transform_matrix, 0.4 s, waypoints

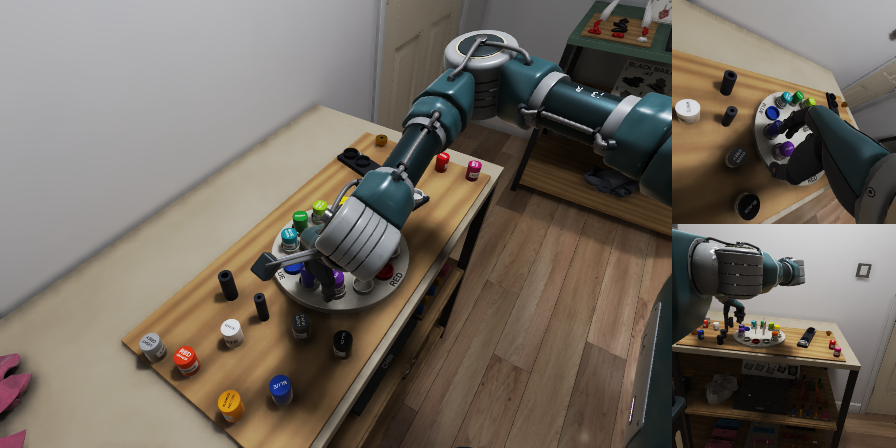R 480 -7 101, 0 0 -100, 82 -57 0, 47, tips 15 16 124, 24 78 126, 7 78 125, -10 41 63, -21 39 58. Base. Camera 233 289 609, 42 -57 -71, -82 -58 -1
matrix: 0.571 0.821 0.002 0.480 0.821 -0.571 0.003 -0.007 0.004 0.000 -1.000 0.101; gripper: 0.047; thumb: 0.015 0.016 0.124; index: 0.024 0.078 0.126; middle: 0.007 0.078 0.125; ring: -0.010 0.041 0.063; little: -0.021 0.039 0.058
base: 0.000 0.000 0.000

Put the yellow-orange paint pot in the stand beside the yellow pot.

matrix: 0.137 0.991 0.000 0.481 0.991 -0.137 0.001 0.142 0.001 0.000 -1.000 0.100; gripper: 0.048; thumb: 0.015 0.015 0.124; index: 0.023 0.078 0.126; middle: 0.007 0.079 0.125; ring: -0.010 0.040 0.066; little: -0.021 0.039 0.060
